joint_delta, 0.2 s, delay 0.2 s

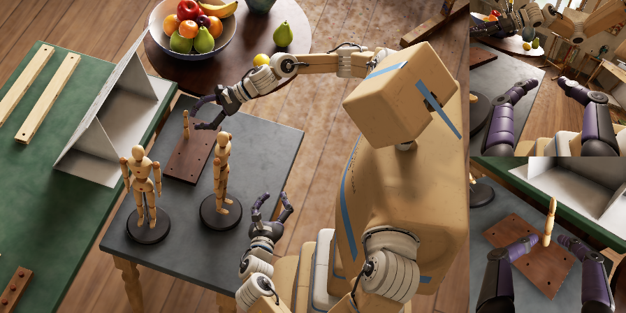R joints 16 45 -19 99 -33 -23 139, 532 -313 842, 77 32 -54, 43 -90 7, 29, tips 0 -23 146, 0 23 147. L joints 27 27 -56 98 -40 19 142, 277 -57 888, -9 -99 -8, -91 5 41, 29, tips 0 23 146, 0 -23 147. Torso joints 476. Base. Camera 292 918 2464, 6 -57 -82, -99 -14 3

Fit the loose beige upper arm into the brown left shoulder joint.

R346329465518914484292501t500500500i500501500 L500499500498500501499501t500500500i500499500 B500500500
